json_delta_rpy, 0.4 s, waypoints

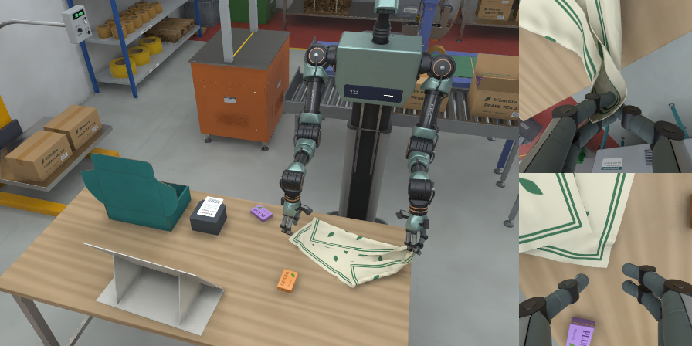R 590 -223 85, 0 0 -100, 97 -26 0, 40, tips 0 -29 145, 12 28 147, -12 28 147. L 624 233 113, 33 11 -94, -76 62 -20, 0, tips 0 15 144, 12 3 146, -12 7 144. Base. Camera 1754 42 1297, -74 -25 -62, -29 96 -4

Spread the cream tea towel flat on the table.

{"right": {"position": {"x": -0.8, "y": -25.3, "z": 0.0}, "thumb": {"thumb_x": 0.0, "thumb_y": -0.3, "thumb_z": 0.1}, "index": {"index_x": 0.0, "index_y": 0.4, "index_z": 0.1}, "middle": {"middle_x": 0.0, "middle_y": 0.4, "middle_z": 0.1}}, "left": {"position": {"x": 0.0, "y": 0.3, "z": -0.2}, "rotation": {"roll": -0.1, "pitch": 0.0, "yaw": 0.0}, "thumb": {"thumb_x": 0.0, "thumb_y": -4.4, "thumb_z": -2.0}, "index": {"index_x": 0.0, "index_y": 5.2, "index_z": -3.6}, "middle": {"middle_x": 0.0, "middle_y": 1.6, "middle_z": -1.4}}, "base": {"forward": 0.1, "left": 24.9, "turn_left": 0.0}}
